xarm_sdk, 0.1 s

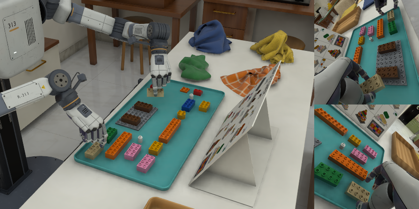R 521 -191 52, 0 0 -100, 100 -4 0, 30, tips 15 15 125, 15 78 126, 6 44 74, -10 40 66, -22 39 60. L 590 152 77, 0 0 -100, -46 89 0, 14, tips 16 -26 124, 17 -66 125, 7 -44 63, -10 -41 57, -22 -41 51. Camera 1073 -1005 800, -32 78 -53, 92 39 2
right.set_servo_cartesian([521.0, -191.4, 52.1, -179.9, 0.0, 87.6])
right.set_gripper_position(268)
right.move_thumb(15.4, 15.5, 124.5)
right.move_index(15.0, 78.0, 125.7)
right.move_middle(6.3, 43.6, 74.4)
right.move_ring(-9.9, 40.1, 65.9)
right.move_little(-21.5, 39.1, 60.1)
left.set_servo_cartesian([589.7, 151.7, 77.1, 180.0, 0.0, -152.8])
left.set_gripper_position(128)
left.move_thumb(15.6, -25.6, 124.1)
left.move_index(17.0, -66.2, 125.2)
left.move_middle(6.6, -44.0, 63.2)
left.move_ring(-9.8, -41.5, 56.8)
left.move_little(-21.9, -41.4, 51.5)

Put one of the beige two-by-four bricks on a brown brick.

right.set_gripper_position(274)
right.move_thumb(15.3, 15.5, 124.5)
right.move_index(15.0, 78.2, 125.7)
right.move_middle(6.3, 42.9, 74.5)
right.move_ring(-10.8, 40.2, 66.3)
right.move_little(-21.1, 38.4, 59.5)
left.set_servo_cartesian([576.4, 129.1, 78.1, 180.0, 0.0, -167.3])
left.set_gripper_position(1)
left.move_thumb(17.2, -47.6, 117.0)
left.move_index(19.1, -45.5, 118.2)
left.move_middle(6.6, -44.8, 62.7)
left.move_ring(-9.9, -42.2, 56.2)
left.move_little(-21.8, -42.1, 50.8)
